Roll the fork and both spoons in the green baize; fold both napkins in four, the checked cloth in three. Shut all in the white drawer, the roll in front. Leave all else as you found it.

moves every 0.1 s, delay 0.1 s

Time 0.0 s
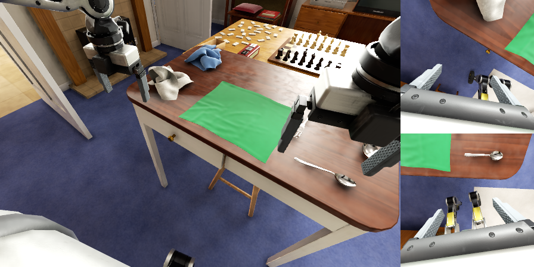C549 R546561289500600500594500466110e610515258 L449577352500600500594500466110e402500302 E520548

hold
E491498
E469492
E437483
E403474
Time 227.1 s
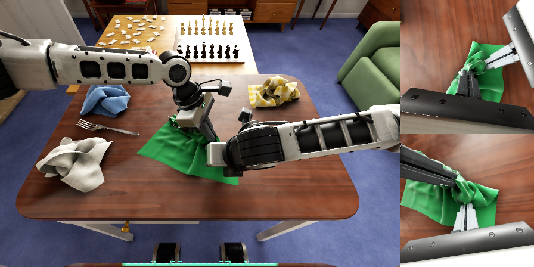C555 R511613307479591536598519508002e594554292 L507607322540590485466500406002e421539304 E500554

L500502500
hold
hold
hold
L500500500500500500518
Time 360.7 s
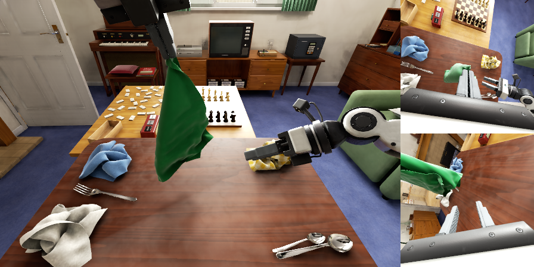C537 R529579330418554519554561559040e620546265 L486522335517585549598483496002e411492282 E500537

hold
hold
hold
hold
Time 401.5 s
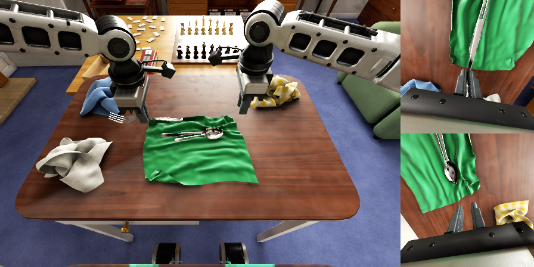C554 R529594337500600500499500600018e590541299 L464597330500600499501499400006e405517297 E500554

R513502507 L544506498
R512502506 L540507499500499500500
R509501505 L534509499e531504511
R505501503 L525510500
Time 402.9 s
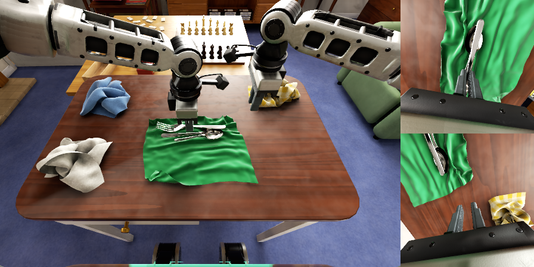C554 R536595341500600500500500600018e593541296 L491605329500600499503499400006e428523307 E500554

L500506501501501498500
L500507502501502497500
L500508501500502497500
L500508502500502497500
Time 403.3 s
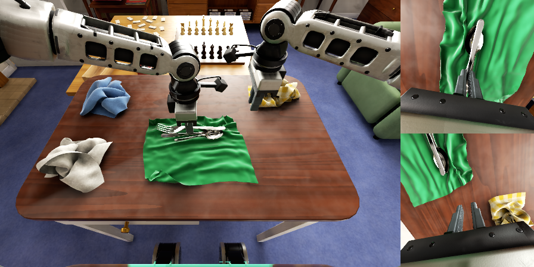C554 R536595341500600500500500600018e593541296 L491608330503600500502500400006e427525306 E500554

L501507501500502497500
L501504501
L500502500500501499500
L500501500
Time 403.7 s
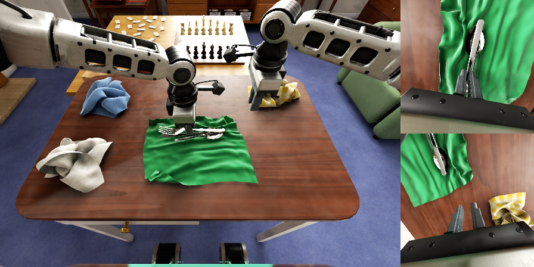C554 R536595341500600500500500600018e593541296 L492611330507600500499500400006e426527306 E500554

hold
hold
L500500500500500500512
hold
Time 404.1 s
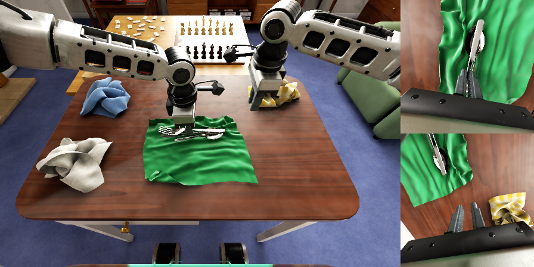C554 R536595341500600500500500600018e593541296 L492611331507600500498500400006e426528306 E500554

hold
hold
hold
hold
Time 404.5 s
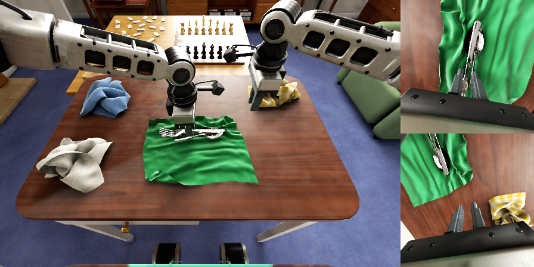C554 R536595341500600500500500600018e593541296 L492611331507600500498500400018e426528306 E500554

R500500500500500500512 L500497500500500500512
L500493500500500501500
L498488500500500502500
R498501501 L495485501500500502500
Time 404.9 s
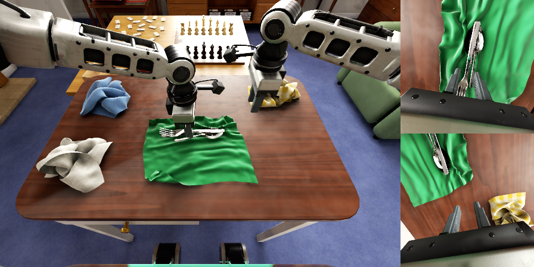C554 R536595341500600500500500600030e593541296 L492609331507600500498500400030e426527306 E500554

R495503502 L487483505500499502500
R491505502 L479484508500499503500
R487506503 L470487511e483489494
R484508505 L464490513500499502500e479490492
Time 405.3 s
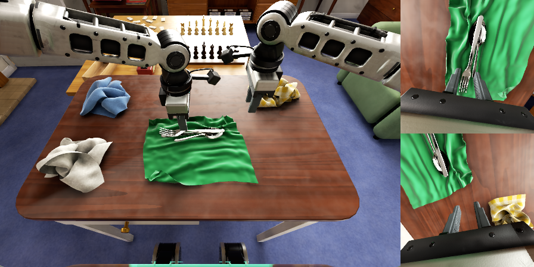C554 R534596342500600500500500600030e591542297 L486603332503600500499500400030e422523305 E500554

R483509505 L463493515500499502500
R484508504 L466497514
R487507504 L472502512
R490506504 L478505510
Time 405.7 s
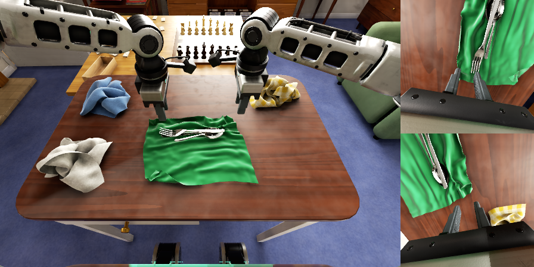C554 R527599343500600500499500600030e585544300 L471599338501600500500500400030e413520301 E500554

R493505502 L485505507500500501500
R496503501 L491503504
R498501501 L496502502
hold
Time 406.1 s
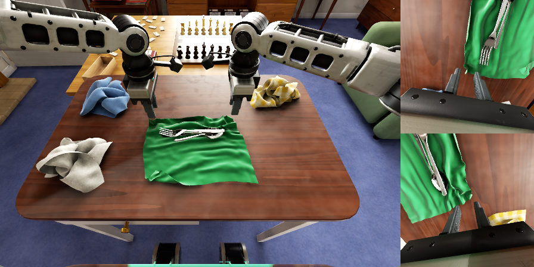C554 R524601345500600500500500600030e582545301 L464601341500600500500500400030e410522300 E500554

L500500500
R500500500
R500501500500500500495 L500500500500500500496
R500503500 L499503500
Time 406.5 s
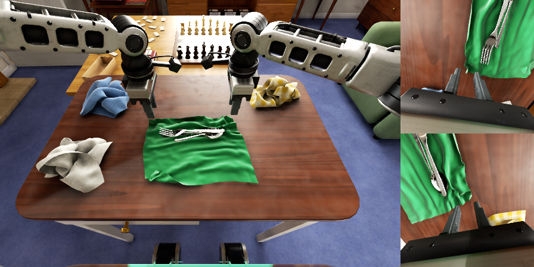C554 R524601345500600500500500600030e582545301 L464601342500600500500500400029e410522300 E500554

R499507501 L499506501
R498511503 L497511501
R498515504 L497514501
R498516503 L497515501e503505502
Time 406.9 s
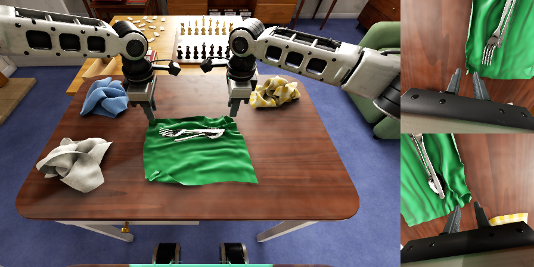C554 R523605346500600500500500600027e581546302 L463605342500600500500500400026e410524300 E500554

R499516502 L498514501
R500513501 L498512500
R500511501 L499511500
R500511500 L500511500
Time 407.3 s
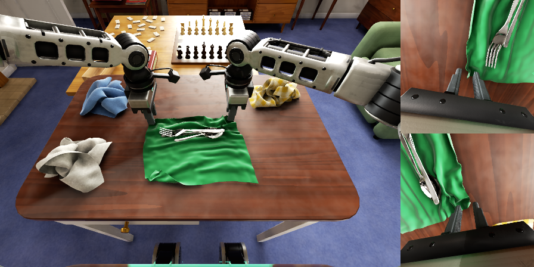C554 R523611346500600500500500600025e579549301 L462611342500600500500500400026e411526300 E500554

R500511500 L501510500
R500508500 L500508500
R500505500 L500505500
hold
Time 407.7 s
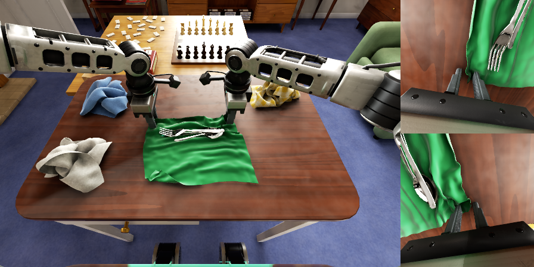C554 R523615346500600500500500600025e578551301 L462615342500600500500500400026e411529301 E500554

R500501500 L500501500
hold
L500500500
R500501500500500500497 L500499500500500500497
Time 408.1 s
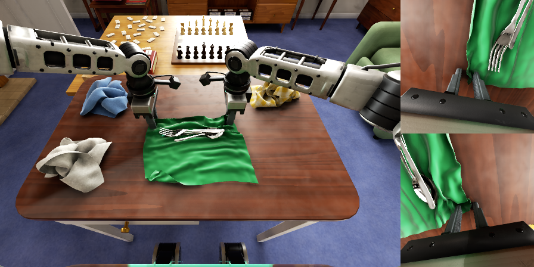C554 R523615346500600500500500600025e578551301 L462615342500600500500500400026e411529301 E500554

hold
R500501499500500500497 L500500499
R500501498 L500500499500500500497
R500501497500500500497 L500500499
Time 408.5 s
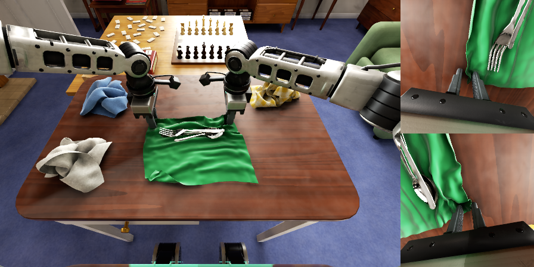C554 R523615346500600500500500600019e578551301 L462615342500600500500500400020e411529301 E500554

L500500499500500500497
R500501498500500500497
R500501497 L500500500500500500497
R500501498500500500497 L500500499
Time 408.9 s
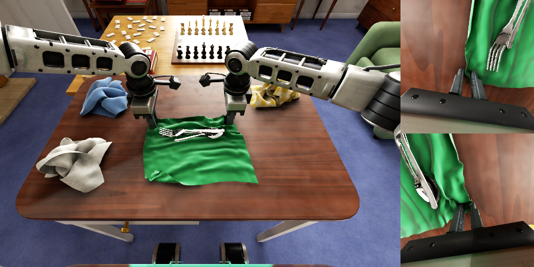C554 R523615345500600500499500600013e579552301 L462615342500600500500500400014e411529301 E500554

L500500499500500500497
R501501500500500500497
L500500500500500500497
R500501500500500500497
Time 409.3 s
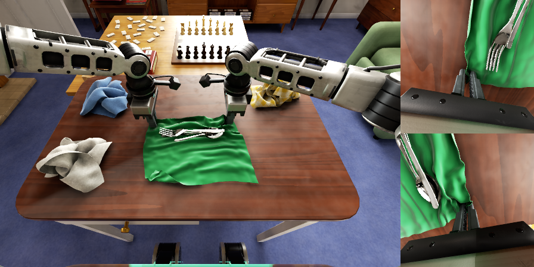C554 R523615345500600500499500600005e579552300 L462615341500600500500500400006e411529301 E500554

L500500500500500500497
hold
hold
R500499500501500500500 L500499500501500500500
R501497499502500500507 L500498500502500500500
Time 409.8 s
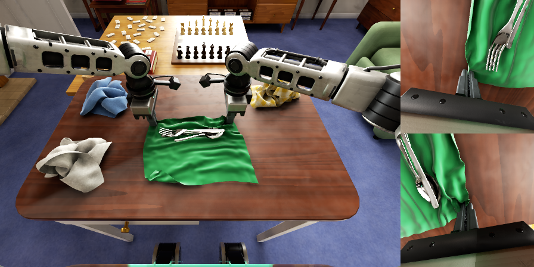C554 R523615345500600500499500600002e579552300 L462615341500600500500500400002e411528301 E500554

R502494499505500500500 L499495499505500500500
R503491498507500500500 L499493498507500500500
R504489497508500500500 L500491497508500500500
R503489496509500500500e514493496 L500491497509500500500
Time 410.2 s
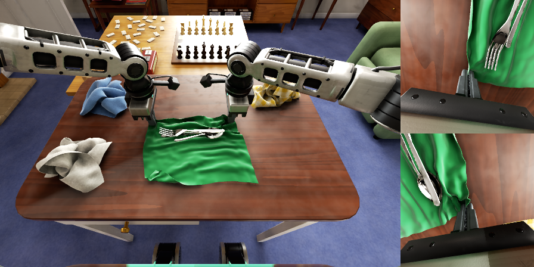C554 R524612344500600508499492600002e584550299 L462612341500600508500508400002e408526299 E500554

R503491495509500500500e515493495 L500491496509500500500
R504491494509500500500 L499492495509500500500e493489495
R504492493510500500500 L499493494510499500500
R504492492510500500500 L500493494510500500500
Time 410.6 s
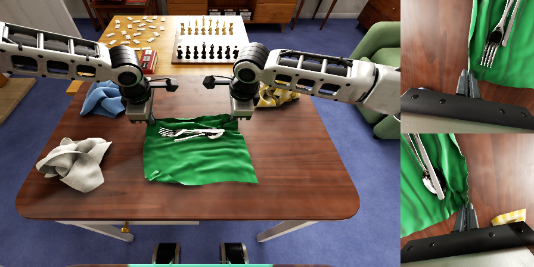C554 R525609342500598520499480598002e589548297 L461609339500598520500520402002e405522297 E500554

R504493492509500500500 L499493494509500500500
R504494494508500500500 L499494495508500500500
R502496496506500500500 L499496496506500500500
R501497497504500500500 L499497498504500500500
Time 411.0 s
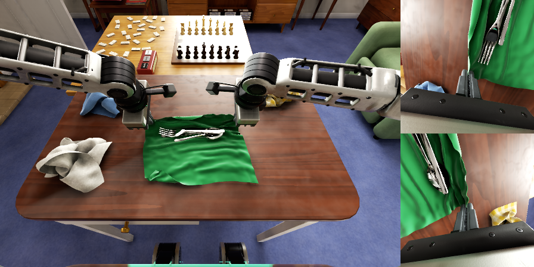C554 R527606339500594534499466594002e594548294 L461606336500594533500533406002e402521295 E500554

hold
L500500500
hold
hold
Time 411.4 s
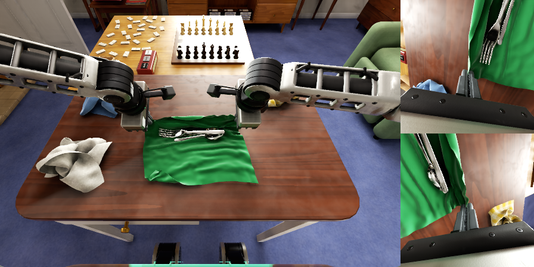C554 R527605338500593537499463593002e595548294 L461605336500593537500537407002e401521294 E500554

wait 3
R501500499501500500500 L500500498502500500500
R501500497502500500500 L500500497503500500500
R501500494504500500500 L499500495504500500500
R501500492506500500500 L500500493505500500500
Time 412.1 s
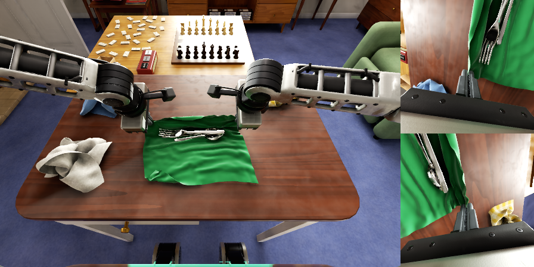C554 R527605337500592539499461592002e596548293 L461605335500592539500539408002e400521294 E500554

R502500490507500500500 L500501491506500500500
R502500489507500500500 L500500490507500500500
R502500489507500500500 L499500490507500500500
R501500489507500500500 L499501491507500500500
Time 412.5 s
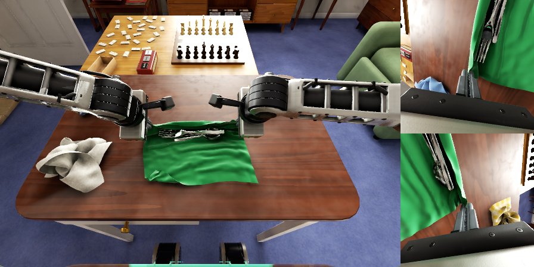C554 R528605333500588547499453588002e598549291 L461605332500588547500547412002e399523293 E500554

R501502490507500500500 L500503491507500500500
R501505491506501500500 L500504492507500500500
R501507492506501500500 L500505492506500500500
R501508492506500499500 L500506493506500500500
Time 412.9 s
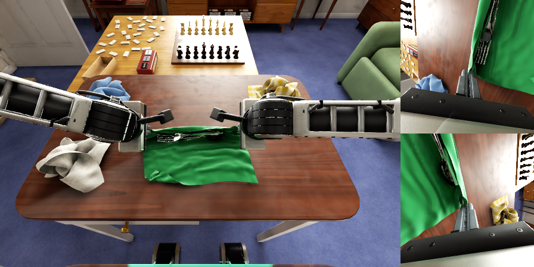C554 R528606328500582557500443582002e600553288 L461607327501582557500557418002e397527292 E500554

R501508493505500499500 L500507493506500500500e500515499
R500507494505500500500 L500506494505499501500e497518498
R499505495 L500505496503499500500e499514498
R500504497502500500500 L500503497502500500500e500507499
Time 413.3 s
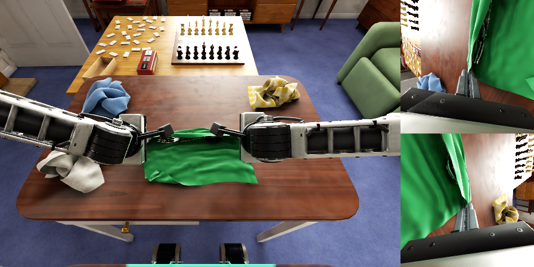C554 R529609326500578563500437578002e600556287 L461609324500578563501563422002e397534292 E500554

R500501499 Le500501500
hold
hold
hold
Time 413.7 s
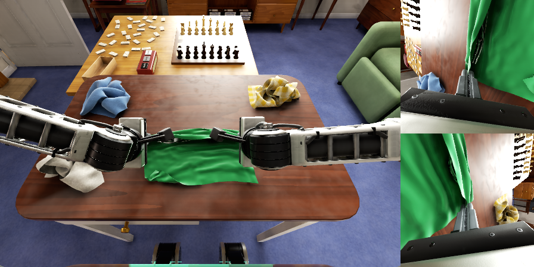C554 R529610325500577564499436577002e600556286 L461610324500577564501564423002e397534291 E500554

hold
hold
hold
hold
hold
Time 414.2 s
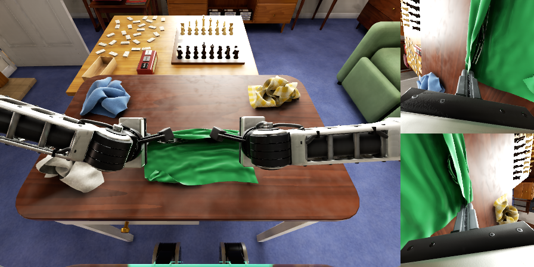C554 R529610325500577564499436577002e600556286 L461610324500577564501564423002e397534291 E500554

hold
hold
hold
hold
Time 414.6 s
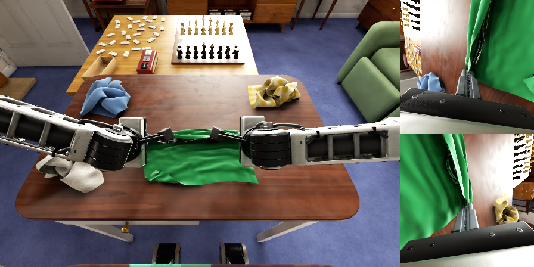C554 R529610325500577564499436577002e600556286 L461610324500577564501564423002e397534292 E500554

hold
hold
R500500499 L500500499
R501500498498500500500 L500500497498500500500
R501500496496500500500 L500500495496500500500
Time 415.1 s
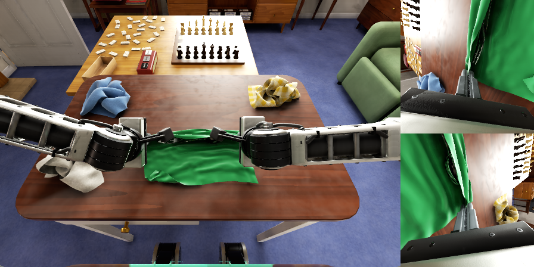C554 R529610325500577564499436577002e600556286 L461610324500577563500563423002e397534291 E500554

R501501495495500500500 L500499494495500500500
R501503495495500500500 L500501493495500500500
R501504496495500500500 L499504494495500500500
R501505496495500500500 L499506495495500500500
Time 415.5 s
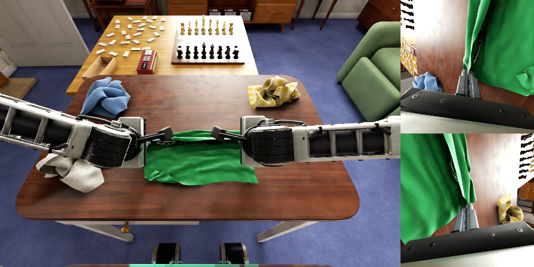C554 R529610323500581559499441581002e600556286 L461610321500581558500558419002e396533291 E500554

R501506497496500500500 L499507496496500500500
R501505498497500500500 L500506497497500500500
R501503498 L499504498
R501501499499501499500 L499502499499500501500
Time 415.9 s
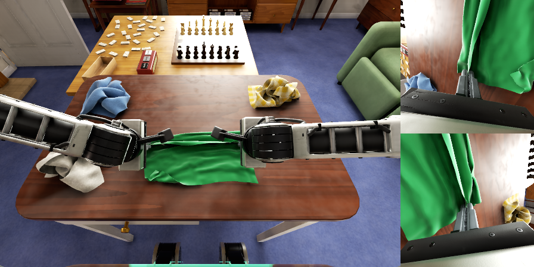C554 R529612322499584554499446584002e601556286 L461612320501585553501553415002e396533291 E500554

R500501500
hold
R501500500500500500500
R501500500
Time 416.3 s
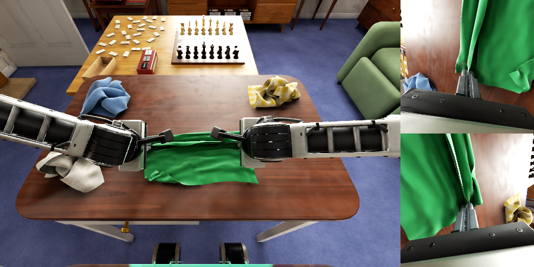C554 R529613321500585553500447585002e600556286 L461613319500585553500553415002e397533291 E500554

hold
hold
hold
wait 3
R501500500500500500512
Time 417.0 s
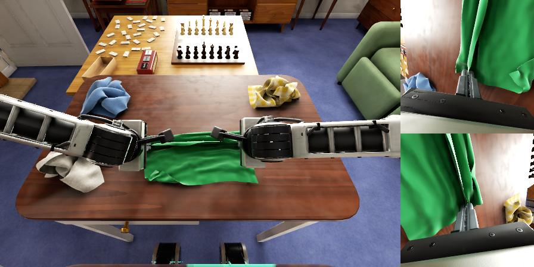C554 R529613321500585553500447585002e600556286 L461613319500585553500553415002e397533291 E500554

hold
hold
hold
hold
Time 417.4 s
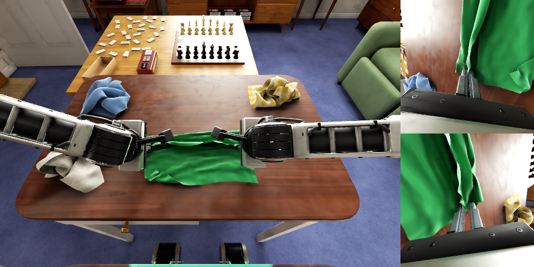C554 R529613321500585553500447585014e601556286 L461613319500585553500553415002e396533291 E500554

hold
hold
hold
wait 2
R499500500
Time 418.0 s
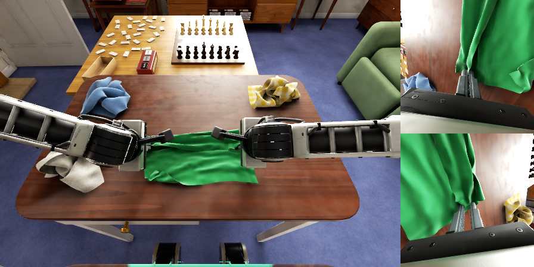C554 R529613321500585553500447585014e601556286 L461613319500585553500553415002e397533291 E500554

hold
hold
hold
R500500499498500500500
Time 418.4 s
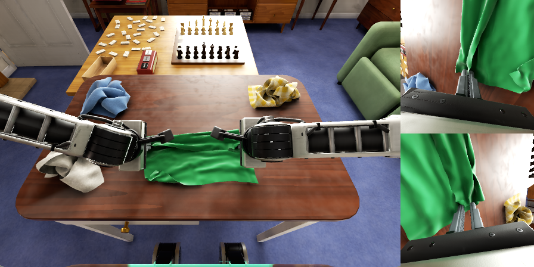C554 R529613321500585553500447585014e600556286 L461613319500585553500553415002e397533291 E500554

R500501499495500500500
R501501498492500500500e500493504
R501501495489500500500
R503501494487500500500
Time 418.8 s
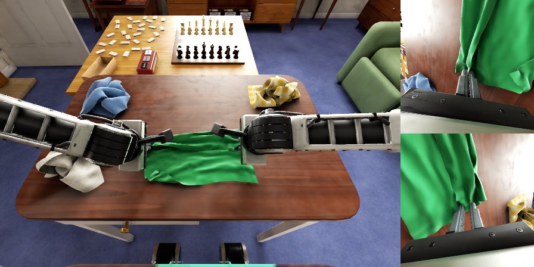C554 R529613320500590543500457590014e600553287 L461612319500585553500553415002e397533291 E500554

R505500493486500500500
R508499492487500500500
R510498491488500500500
R511496488489500500500
